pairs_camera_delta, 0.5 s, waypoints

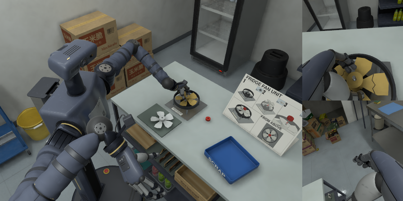R 23 218 699, 75 33 57, 11 79 -60, 96, tips 15 -12 123, 21 106 124, 4 106 125, -13 107 122, -28 104 102. L 237 -28 1571, 44 75 49, -38 65 -65, 49, tips 15 -15 125, 24 -79 125, 6 -79 125, -10 -40 66, -21 -39 59. Base. Camera 1961, -4 -72 -69

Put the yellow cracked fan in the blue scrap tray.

R: position x=+0 y=+0 z=-1 | L: position x=+1 y=-1 z=+0 grip=-18 thumb thumb_x=+0 thumb_y=-9 thumb_z=+0 index index_x=+0 index_y=+10 index_z=+0 middle middle_x=+0 middle_y=+10 middle_z=+0 ring ring_x=+0 ring_y=+0 ring_z=+0 little little_x=+0 little_y=+0 little_z=+0 | base forward=+0 left=+0 turn_left=+0.0
